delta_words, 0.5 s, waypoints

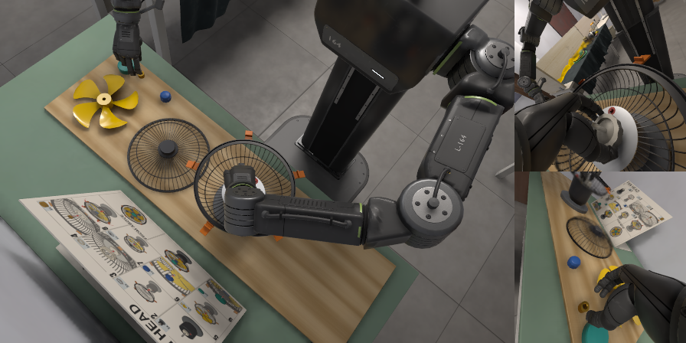R -232 888 662, 0 100 0, -3 0 -100, 30, tips 13 18 104, 20 61 105, 5 61 105, -9 34 56, -18 33 50. L 53 819 291, 0 100 1, 2 1 -100, 50, tips 12 -8 105, 20 -71 105, 5 -70 106, -9 -36 47, -18 -35 43. Base. Camera 947, 9 92 38, 100 -10 0

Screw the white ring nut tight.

R right 1 open 1t500500500i500500500m500500500l500500498 L right 2 up 2 ccw 12 open 10t501507500i500493500m500493500r501501501l501501501 B501501500
